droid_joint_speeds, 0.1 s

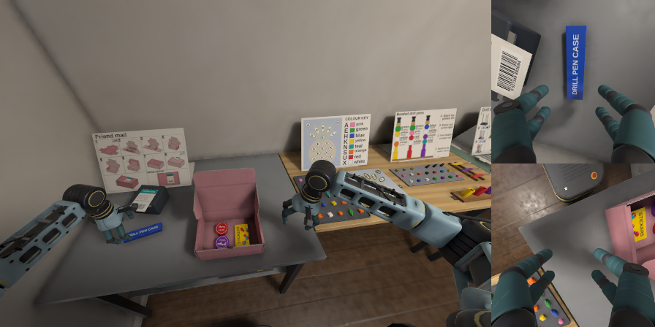R joints 44 61 -55 116 72 -89 -20, 416 -237 913, 0 9 -100, 38 92 9, 58, tips 19 -37 131, 19 37 131, -19 37 131, -19 -37 131. L joints 36 56 -42 84 60 -82 30, 509 395 853, 10 2 -99, -97 -22 -11, 69, tips 19 43 131, 19 -43 131, -19 -43 131, -19 43 131. Torso joints 737. Base. Camera 137 -12 1445, 75 -11 -66, -15 -99 0

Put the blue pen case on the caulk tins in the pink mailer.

[0.00, 0.00, 0.00, 0.00, 0.00, 0.00, 0.00, 0.48, 0.000, 0.000, 0.000, 0.000, 0.000, 0.000, 0.000, 0.000, 0.000, 0.000, 0.000, 0.000, -0.06, -0.12, -0.07, -0.17, -0.09, 0.17, -0.03, 0.42, 0.000, -0.060, 0.000, 0.000, 0.058, 0.000, 0.000, 0.055, 0.000, 0.000, -0.061, 0.000, 0.000, 0.000, 0.000, 0.00]
